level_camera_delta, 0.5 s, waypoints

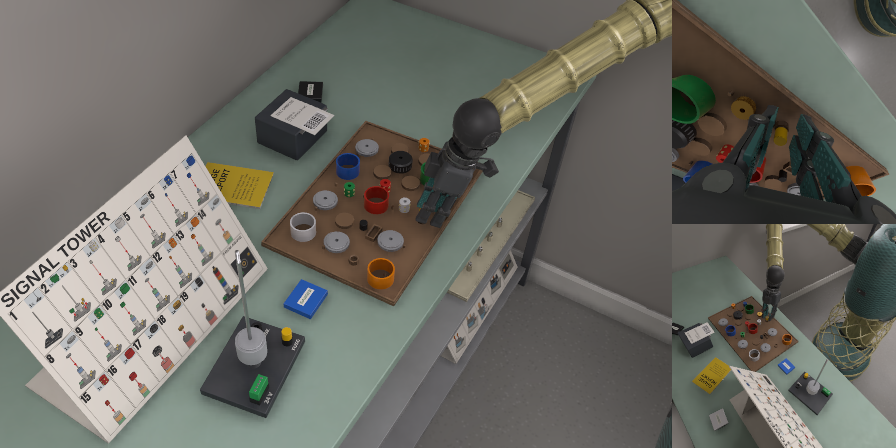R 182 1080 1027, -26 96 3, -13 -1 -99, 28. Base. Camera 1122, 0 74 68, 100 0 0

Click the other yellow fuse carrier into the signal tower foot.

R500500500500501500480 B500500500
